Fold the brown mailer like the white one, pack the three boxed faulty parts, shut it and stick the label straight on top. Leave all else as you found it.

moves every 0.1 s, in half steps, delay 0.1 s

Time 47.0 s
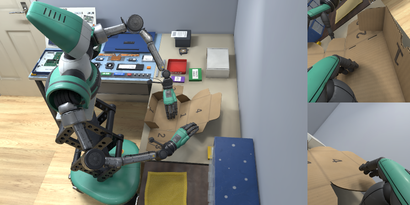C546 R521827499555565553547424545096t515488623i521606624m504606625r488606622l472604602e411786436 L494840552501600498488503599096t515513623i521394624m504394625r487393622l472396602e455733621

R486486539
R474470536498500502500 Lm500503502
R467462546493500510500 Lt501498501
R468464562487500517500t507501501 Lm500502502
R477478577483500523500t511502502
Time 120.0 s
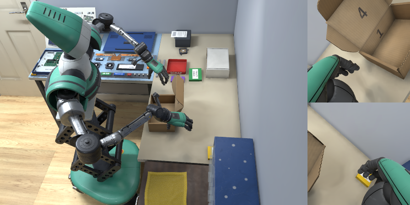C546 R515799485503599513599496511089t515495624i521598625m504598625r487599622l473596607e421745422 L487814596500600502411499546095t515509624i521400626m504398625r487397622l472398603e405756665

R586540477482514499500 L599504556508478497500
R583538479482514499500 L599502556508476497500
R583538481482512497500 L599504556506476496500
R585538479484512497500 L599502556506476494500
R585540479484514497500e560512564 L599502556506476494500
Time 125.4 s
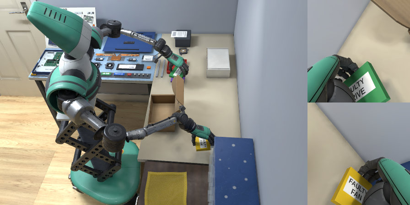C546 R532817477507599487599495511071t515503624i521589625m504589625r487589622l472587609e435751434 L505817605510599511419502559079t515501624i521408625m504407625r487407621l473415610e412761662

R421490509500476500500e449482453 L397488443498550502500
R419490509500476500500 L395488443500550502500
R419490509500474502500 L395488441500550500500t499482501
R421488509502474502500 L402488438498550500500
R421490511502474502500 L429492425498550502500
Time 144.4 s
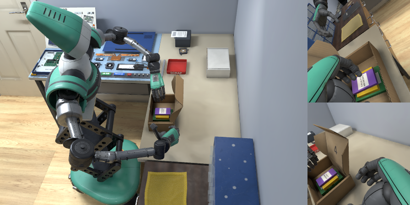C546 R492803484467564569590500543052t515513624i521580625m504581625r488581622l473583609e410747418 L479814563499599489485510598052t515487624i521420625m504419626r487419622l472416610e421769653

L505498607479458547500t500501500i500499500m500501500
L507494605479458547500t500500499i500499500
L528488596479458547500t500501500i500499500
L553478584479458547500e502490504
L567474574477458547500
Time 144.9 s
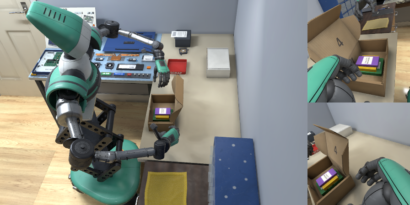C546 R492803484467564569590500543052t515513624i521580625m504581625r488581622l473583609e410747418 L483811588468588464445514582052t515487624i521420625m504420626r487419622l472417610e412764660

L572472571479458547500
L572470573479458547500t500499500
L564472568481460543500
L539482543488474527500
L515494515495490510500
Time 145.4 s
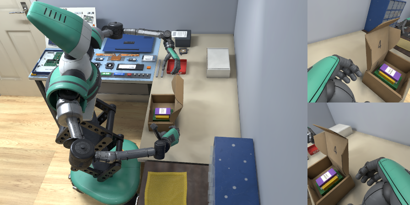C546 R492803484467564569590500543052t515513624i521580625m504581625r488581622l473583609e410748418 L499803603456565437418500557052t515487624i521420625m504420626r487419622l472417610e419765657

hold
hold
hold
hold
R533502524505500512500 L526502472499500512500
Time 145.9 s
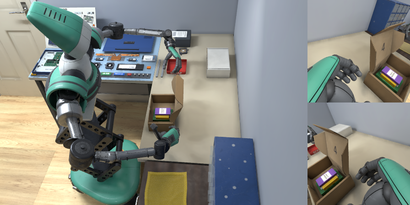C546 R492803484467564569590500543052t515513624i521580625m504581625r488581622l473583609e410748418 L499803603457564437418500557052t515487624i521420625m504420626r487419622l472417610e419765656

R563502550508502525500 L554502439496500526500
R580504563510500531500 L569504420494500532500
R578506559508502531500e588544564 L567504424494500532500
R565504552508502527500e568548562 L554502433496498526500
R545502547507502520500e553536555 L542500443499498520500
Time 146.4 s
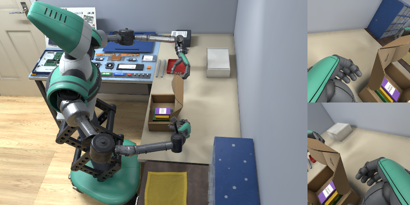C546 R510803499452547575588520544052t515513624i521580625m504581625r488581622l473583609e430756431 L515804585442548434420481557052t515487624i521420625m504420626r487419622l472417610e439768637

R525500546 L521500447499500512500
R511498551 L505498446
R502500556 L494500441
R500498564 L488498435e492508507
R498496568 L484496435
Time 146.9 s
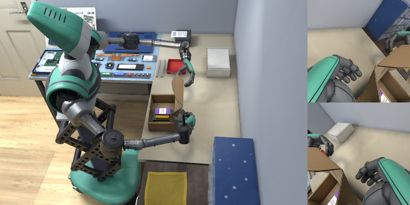C546 R512803513451545575587522544053t515513624i521580625m504581625r488581622l473583609e437759438 L515803570440546434421478557052t514487624i521420625m504420626r487419622l472417610e443768631

R492496566500500498500 L482494439500498498500
R477496543499500486500 L472496462499498486500
R463498520498502474500t502503500 L463498488498498474500
R453500507498502466500e457492455 L454500501496500466500t503497500
R452500505498500466500t502504500 L452498503496500466500
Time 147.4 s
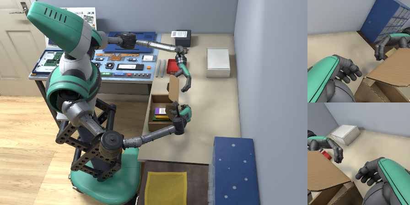C546 R506803521459553574590509543054t514512624i521580625m504581625r488581622l473583609e432759434 L508803564448554434418491557053t514488624i521420625m504420626r487419622l472417610e435772639

R454500505498500466500 L454498503496500466500
R456502503498500466500 L456502503496500466500t502498500
R458508503498500466500t502502500 L458508503496500466500
R460514503498500466500 L462514504496500466500
R462516504498500466500 L462518502498500468500e452506529
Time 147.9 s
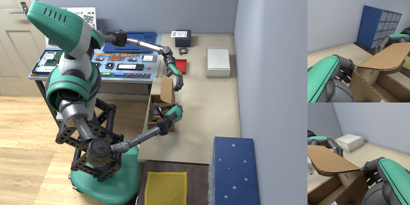C546 R496805522478565573588482543051t515514624i521580625m504581625r488581622l473583609e421760426 L498805564467565432420519557052t516486624i521419625m504420626r487419622l472417610e421774650

R464518504498500468500t501501500 L464520502498500468500e454504525
R468522504498500470500 L468522502496500470500
R474522504498500470500t501500501 L474522502496500470500
R476524504500500470500 L476524502498500472500
R478522505500500474500 L478522501498500474500i500501500
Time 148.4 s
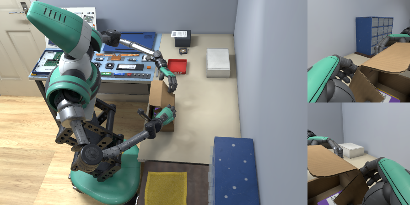C546 R489810522497570571580459544052t515514625i521581625m504581625r488581622l473583609e411765423 L491810565486570430428541556052t516486624i521419625m504420626r487419622l472417610e410777654

R484516503499498484500 L484516499499500484500t500500501
Li500502500
hold
Rt501501499 L500502500
Lt500499500i500502500
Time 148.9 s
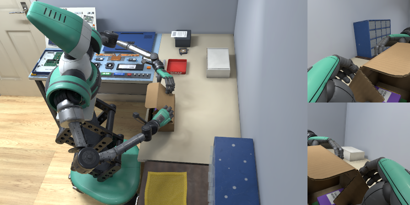C546 R487812522501570571576453545053t515513625i521581625m504581625r488581622l473583609e408768423 L489812565491571430432547556052t515487625i521419625m504420626r487419622l472417610e407779654

Re494512504
Ri500498501e488522507
Re481530509 Lt500499499
R500500502e479536513 Li500503500
Ri500497500e477540515
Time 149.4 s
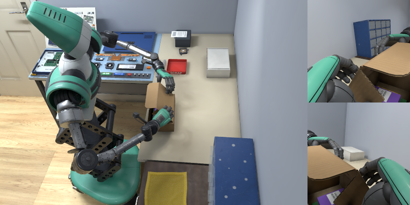C546 R487812522501570571576453545054t515513624i521581626m504581625r488581622l473583609e405774425 L489813565491571430431546556053t515487624i521419625m504420626r487419622l472417610e407779654

Re475544518
Ri500497499e472548524 Li499503500
R498496498e470546526
R494472476499502510500t501503500e474510502
R489446457497504518500e486464471 Lt501498500i500504500
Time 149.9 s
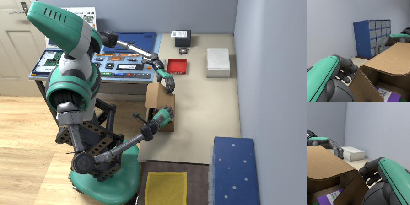C546 R487810521500570571578455544053t515513624i521579625m504581625r488581622l473583609e398783429 L489812565491571430431546556053t515487624i521419626m504420626r487419622l472417610e407779654

R490442469487512517500i500499500
R490454495479520515500i500501500
R489460509475526512500t500499500i500502500
R489460511475528510500
R491460511473528510500t499498500 Li500505499
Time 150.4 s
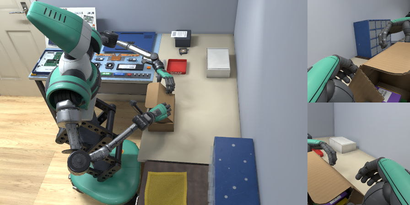C546 R483797518502582557590474534051t516514624i521580625m504581625r488581622l473583609e401768421 L489812565491571430431546556053t515487624i521419626m504420626r487419622l472417610e407779654

R493458510473528510500
R495458510475530510500
R495462516475528510500
R495478546471526510500
R497496578469524508500 Li500505500
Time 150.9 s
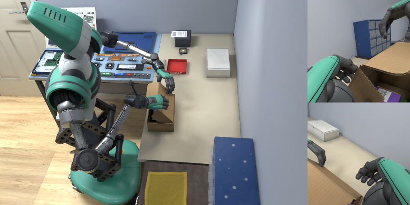C546 R482790522505592538598488517052t515513624i521580625m504581625r488581622l473583609e414776430 L489812565491571430431546556052t515487624i521419625m504420626r487419622l472417610e407779654

R498506600469522508500e624542628
R497508604469522510500e622514636
R495508604467520510500e609496645 Lt500498501
R496508602469520508500e587490648 Li500505500
R496506588474518506500e558486632
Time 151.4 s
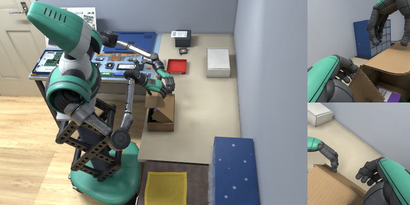C546 R481792550502600509600499498052t515513624i521580625m504581625r488581622l473583609e442780465 L489812565491571430431546556052t515487625i521419625m504420626r487419622l472417610e407779654

R496506568480514505500e529494606 Lt499498500
R493510540486508497500e510502563
R491518519493504488500
R488526505498502476500
R482536501498500468500
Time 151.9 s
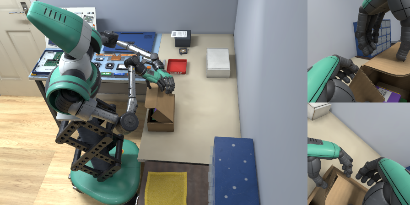C546 R480796557509600500599491492052t515513624i521580625m504581625r488581622l473583609e445780479 L489813565491571430431546556052t514487625i521420625m504420626r487419622l472417610e407779654

R478542501498500464500
R480542503498498464500 L502500500500500502500t501498499
R486530501498498476500 L512504505501500516500
R494516500499500488500 L523506510502502530500i500501500
R500508498500500494500t501500501m500499500 L533506514504504538500i500497500
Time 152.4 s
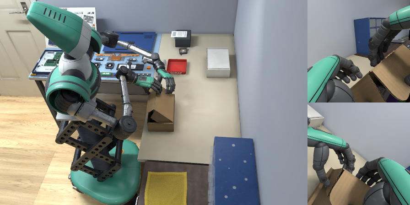C546 R477803558533594498594467493053t514513624i521581625m504581625r488581622l473583609e443783476 L491813566483570431427538557050t514487624i521424625m504420626r487419622l472417610e411778653

R502506498500500496500 L535508514504504538500t502498500i500496500
R502506498500500496500 L533510514506504538500
R500506500498500496500 L531510514505502540500t501500500i500498500
R500506500498500496500t501500500 L531510516505502540500t500501500
R500506500498500494500 L531516514504504536500t499501500
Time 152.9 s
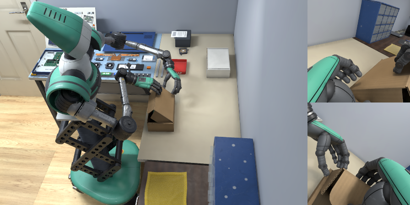C546 R477804558537593498592463493052t515514625i521580625m504580625r488581622l473583609e443783476 L498816570457561434420509560051t516486624i521420625m504420626r487419622l472417610e424777646

R502510498501500490500 L532540504503502522500e547502457
R502514498499500488500 L526564494
R502516498499500488500 L512566493
R502514500499500490500 L498552498
Rt501499499m499500499 L496528502
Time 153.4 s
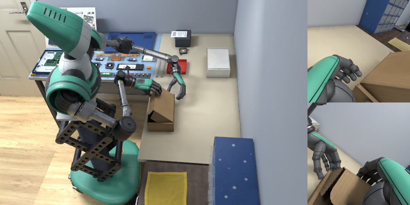C546 R478806557546589497588454493052t515514625i521580625m504580625r488581622l473583609e442784476 L503828570450557435421500561051t515486624i521420625m504420626r487419622l472417610e431780637

R502506500500500498500t500499499
L500500500
hold
R502508498 L500500500
R508540501m501500501e496504498
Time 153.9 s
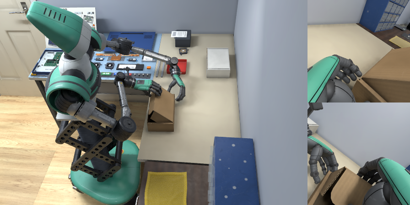C546 R478808558547588497588453493053t515513624i521581625m503581625r488581622l473583609e442784475 L502830570451558435420500561051t515486624i521420625m504420626r487419622l472417610e430781637

R514570501500500502500t500501501e490510495
R514564501501500514500t501501501e490512495
R510536499502500524500m500499500
R504514498501500520500m500499500r500498500l500498500
R502508500t501511499i500496500m500497499r500495500l500495500
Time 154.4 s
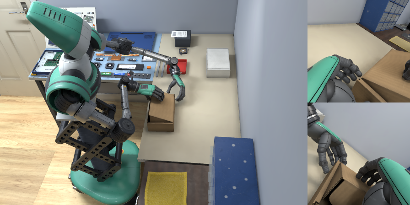C546 R479818558537593498592462493059t515508625i521581625m504583625r488581622l473583609e440786475 L502830570451558435421500561051t515486624i521420625m504420626r487419622l472417610e430781637

R502506500500500504500t500512499
Rm500496500
Rt500509500r500499499
Rr500498499
hold
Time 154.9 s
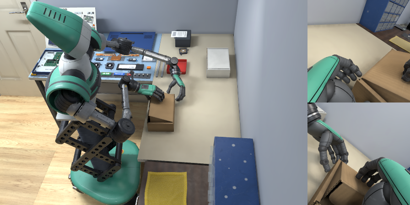C546 R479818558537593498593463493055t515511625i521580625m504582625r488578621l473578609e440786475 L502830570451558435420500561051t515486624i521420625m504420626r487419622l472417610e430781637

R498504500502500506500
R488504499501500510500
R480504499501500518500 L502498506502500498500
R480508501502500528500t499506499i500495500m500494499r500499500 L505490520504496492500
R486510501502500536500 L508484533507492484500
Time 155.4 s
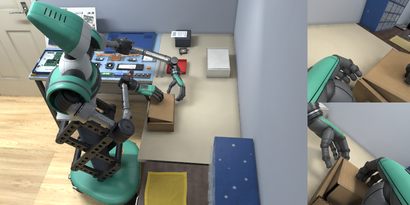C546 R476819558524597499597476493054t515513624i521581625m504584625r488577621l473578609e440787474 L503829573454561435419502559051t515486624i521420625m504420626r487419622l472417610e430780638

R492514501501500540500t500507499i500496500m500495499e500502502 L510482539507492482500
R496512500502500536500t501508500i500495500m500495500l500498500 L510482537509492481500t500496500i500504500m500505499r500505500l500503500
R500512500502500528500t501507500i500494500m500496500l500497500 L506480530511490479500t500495500i500505500l500504500
R500514500503500518500t501502500i500497500m500499500r500503500l500505500 L502478526512488475500i500505500m500505500r500505500
R498512500t500492500i500502500m500502500r500504500 L500478524512486473500t500496500i500505500m500504500r500505500l500504500
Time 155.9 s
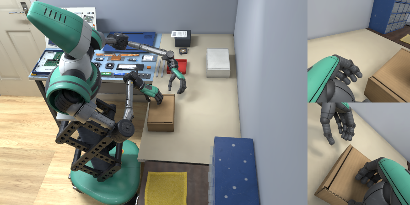C546 R475822558501600501600499492040t515522624i521577625m504577625r488577621l473577609e439787475 L506825581471573438416512553043t515482624i521424625m504425625r487423622l472420610e422777648

R496514500i500504500l500505500 L500478524512486473500t500497500l500504500
R498516500i500504500l500502500 L501484516509490481500t500497500i500502500m500501500l500504500
Lt500500501m500501500l501500500
Ri501503501m500501501 Lt500498500i500501500l500501500
R502500500500500500500 Lt500493499i500505500m500502500
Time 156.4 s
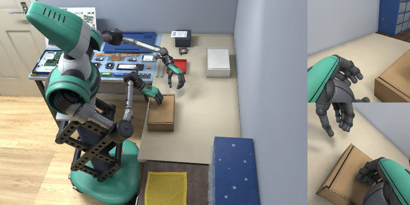C546 R475822558502600501600498492051t515513624i521579625m504579625r488581621l473583609e439788475 L506822584485580441415520548036t515479624i521428625m504428625r487427622l472424610e417774653

R502500500i501504501 Lt501487497i500507499m500504499
Lt501487497i500507499
Ri500502500 Lt501490498
R500502500500500502500m500502500 Lt500495499
R500504500 L502496504502498496500t499513503i500493501m500496501
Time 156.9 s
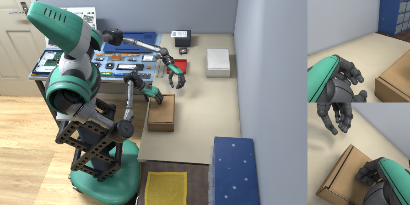C546 R475822558502600501600498492053t515513624i521581626m504580625r488581621l473583609e439788475 L506822584485580441415520548016t516465622i521436624m504431624r487427622l472425610e417774653

R500508498498500504500i500501500 L501488512505494486500
R498512498498498504500 L501482520509490479500
R496516498498498504500 L501480522509488477500
R496518496 L503480520510488477500i500499500
R498518496498500506500i500499500 L505482520512488475500
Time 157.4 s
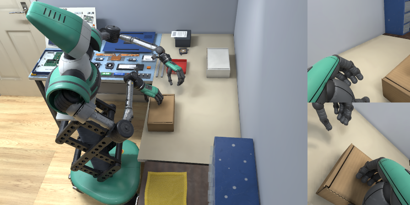C546 R474822558502600501600498493054t515513624i521582625m504581625r488581621l473583609e439788475 L507818589504584447415531543036t515479625i521428625m504427625r487427622l472425610e411770658

Rm500500501 L505486516509490479500
Ri500498500 L501492510
Rm500500501 L502498502
L502500500500500500500
Ri500497501m500500501
hold
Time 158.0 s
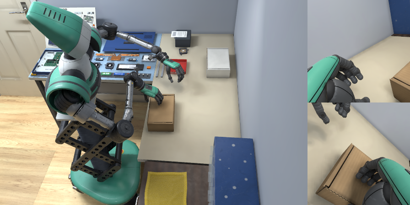C546 R475822558502600501600498493053t515513624i521581625m504581625r488581621l473583609e439788475 L508816591515586451417538541037t515479625i521428625m504427625r487427622l472425610e408767661

hold
Rm500500501
Ri499497500 L504502500
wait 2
Ri499496500
hold
R496516498m499500501 L504498506500498498500t500497500i500502500m500502500r500503500l500502500
R496502498 L507496545501492486500t500495499m500501500l500503500
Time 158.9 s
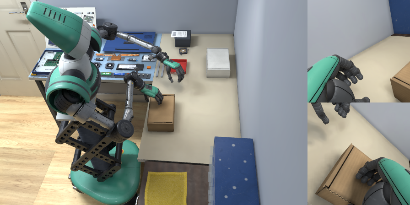C546 R475822558501600501600499493053t515513624i521581625m504580625r488581621l473583609e439788475 L508816592516585451417539540035t515478625i521429625m504428625r487428622l472426610e408768661

R496486496t500503500i500495500m500497500r500497500l500497500 L513494587502486474500t500491498i500504499m500502499r500502500
R499474490500496504500t500505500i500495500m500495500r500495500l500495500 L515494611502482468500t500498500i500501500m499500500
R501468484500492502500i500495500m500494499l500495500 L515492613500482466500t500496499i500502500m500501500
R502478474500486500500t500504500i500496500m500495500r500495500l500495500 L515494613500480466500t500504501i500499501
R502486464500480500500t500504500m500496500l500496500 L513496615502480466500e452566469
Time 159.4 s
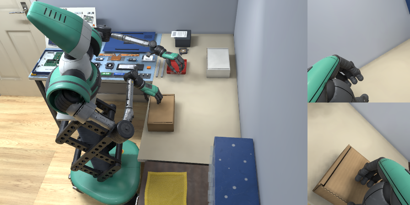C546 R474817554500600500600500501041t515518624i521573625m504574625r488575621l473577609e439786471 L514813620547577456426561528028t515473624i521431625m504430625r487430622l472427610e394775660

R503490458500478500500 L501498612504480470500i500499500e454556467
R503492456500476502500t500503500i500498500r500499500 L485500607504480476500e454546469
R503492458500476500500t500501500i500499500 L462504602505478484500e441528478
R503494458500476500500t500502500i500498500m500499500 L442508597507478490500
R501492458500478500500t500501500i500501500m501500500 L434508594508478495500
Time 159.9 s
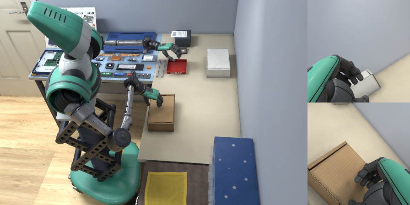C546 R475815543500600500598501522035t515521624i521571625m504572625r488573621l473575609e436782456 L506813648566569471433572518031t515476624i521430625m504430625r487430622l472427610e380785654

R501492458500478502500m500501500e482472441 L434506592508478495500
R503492458500476502500m500501500e480470441 L436506592508478495500
R505492458502476500500e478470442 L436508592508478495500
R503494458502476500500 L436508592508478495500
R503492458500478500500 L436508592508478495500e468524464
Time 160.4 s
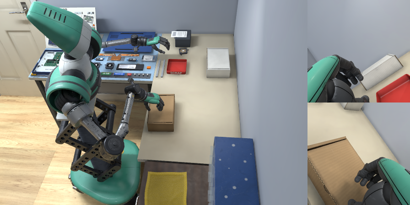C546 R476813533499600500592501540036t515522624i521572625m504573625r488573621l473575609e431775441 L492815670573567488434574511031t515476624i521430625m504430625r487430622l472427610e365788648

R503492458500478500500 L436508592508478495500e476522464
R503492458500476500500 L436508592508478495500e482518471
R503494458500476502500 L436508592508478495500e487514479
R503494458500476502500 L436508592508478495500e493512484
R503494458500478500500 L438508592508478495500e499510488
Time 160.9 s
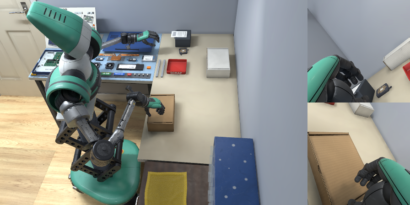C546 R476811522499600499581501558036t515522624i521572625m504573625r488573621l473575609e423766430 L475816695577563507437577504031t515476624i521430625m504430625r487430622l472427610e361792641

R503494458500478500500 L438506592508478493500e506508492
R501492458500476502500 L438506592508478493500e510508497
R503492458500476502500 L438506592506478494500
R503494458502476502500 L438508594506478494500
R502492462502478500500 L444506587508480495500
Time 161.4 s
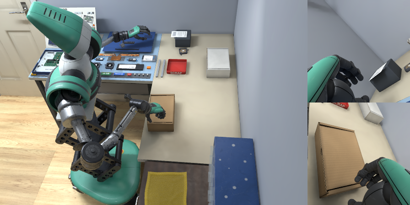C546 R477809512499600499568501574036t515522624i521572625m504573625r488573621l473575609e415759422 L459818720578557526441581497031t515476624i521430625m504430625r487430622l472427610e364794640

R502494476500486500500 L465504554506486496500
L487502521
hold
hold
hold
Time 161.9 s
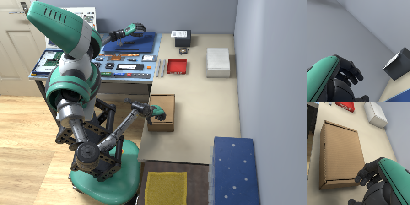C546 R477809508499600499563501578036t515522624i521572625m504573625r488573621l473575609e413757421 L454818727577555532443582496031t515476624i521430625m504430625r487430622l472427610e367794641

hold
R498500500
R496500500
hold
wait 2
B501503495
